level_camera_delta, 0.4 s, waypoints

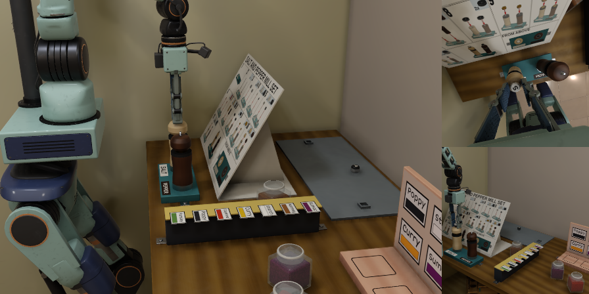R -123 417 1325, 0 100 -2, 16 -2 -99, 33. Base. Camera 599, 0 36 93, 100 1 0

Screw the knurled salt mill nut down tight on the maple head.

R500500500500500500467
